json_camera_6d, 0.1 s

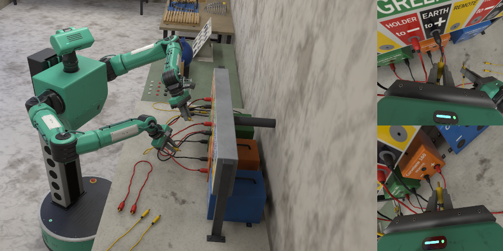R -69 108 1728, 56 57 60, -38 82 -43, 14. L -6 -39 1754, 37 88 29, -53 46 -71, 14. Base. Camera 1287, 7 -81 -58
{"right": {"position": [-0.069, 0.108, 1.728], "rotation": [0.736, -0.017, -0.677, -0.375, 0.822, -0.429], "gripper": 0.014}, "left": {"position": [-0.006, -0.039, 1.754], "rotation": [0.765, -0.109, -0.635, -0.527, 0.459, -0.715], "gripper": 0.014}, "base": [0.000, 0.000, 0.000]}

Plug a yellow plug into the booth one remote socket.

{"right": {"position": [-0.040, 0.124, 1.756], "rotation": [0.790, -0.042, -0.612, -0.269, 0.873, -0.407], "gripper": 0.000}, "left": {"position": [0.011, -0.059, 1.796], "rotation": [0.830, -0.178, -0.528, -0.380, 0.511, -0.771], "gripper": 0.000}, "base": [0.000, 0.000, 0.000]}
